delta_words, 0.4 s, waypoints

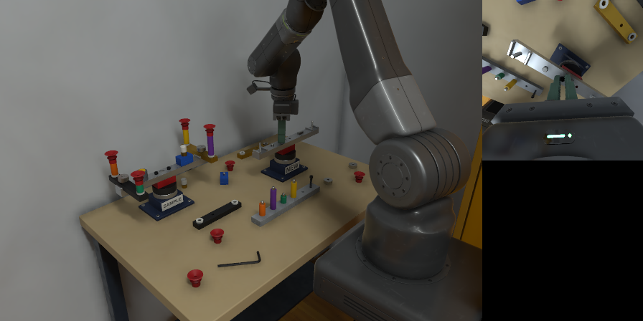R 109 462 1084, 0 100 0, 13 0 99, 9. Base. Camera 1380, -1 44 90, 100 2 0

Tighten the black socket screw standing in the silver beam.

R left 1 near 1 cw 40 open 15 B500500500
